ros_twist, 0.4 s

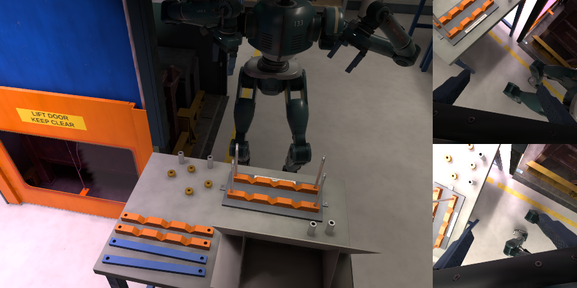R 403 -228 1087, 8 -11 -99, -82 -57 0, 110. L 329 214 1087, 23 -47 -85, -90 -44 0, 110. Base. Camera 1549 -99 1725, -73 -10 -67, -13 99 -1

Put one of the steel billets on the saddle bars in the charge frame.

right_twist: {linear: {x: 0.000, y: 0.000, z: 0.000}, angular: {x: 0.00, y: 0.00, z: 0.00}}
right_gripper: {position: 0.110}
left_twist: {linear: {x: 0.000, y: 0.000, z: 0.000}, angular: {x: 0.00, y: 0.00, z: 0.00}}
left_gripper: {position: 0.110}
cmd_vel: {linear: {x: -0.206, y: -0.086}, angular: {z: -0.177}}
